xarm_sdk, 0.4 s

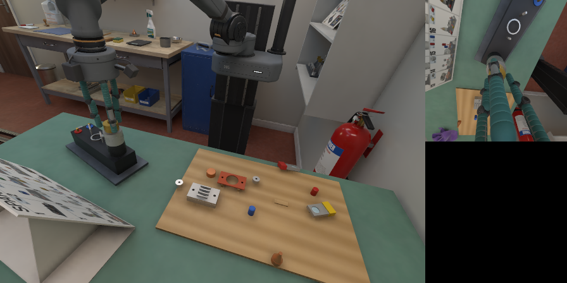R 599 -269 181, 1 -1 -100, -60 -80 0, 47. Base. Camera 1008 124 507, -78 -16 -60, -26 96 8
arm.set_servo_cartesian([598.5, -269.5, 181.1, 180.0, -0.5, -37.0])
arm.set_gripper_position(313)
base.move(0.0, 0.0, 0.0)

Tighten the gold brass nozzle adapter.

arm.set_servo_cartesian([598.5, -269.9, 181.1, 180.1, -0.2, 11.9])
base.move(0.0, -0.2, 0.0)
